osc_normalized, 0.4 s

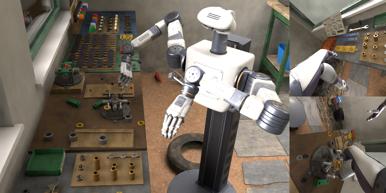R 190 -524 137, 50 -23 -83, 39 92 -2, 19, tips 15 23 124, 14 70 125, 7 45 63, -10 42 56, -22 42 51. L 475 74 303, 0 0 -100, -100 0 0, 96, tips 15 12 123, 21 -106 124, 4 -106 125, -13 -107 122, -28 -104 102. Base. Camera 1330 675 1085, -64 -56 -52, -67 75 1

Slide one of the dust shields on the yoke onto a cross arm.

[0.268, -0.089, 0.034, 0.150, 0.499, -0.220, 0.91, 0.000, 0.000, 0.000, 0.000, 0.000, 0.000, 0.000, 0.000, 0.000, 0.000, 0.000, 0.000, 0.000, 0.000, 0.000, 0.000, 0.000, 0.000, 0.000, 0.000, 0.000, -1.00, 0.000, 0.000, 0.000, 0.000, 0.000, 0.000, 0.000, 0.000, 0.000, 0.000, 0.000, 0.000, 0.000, 0.000, 0.000, 0.000, 0.000, 0.000]
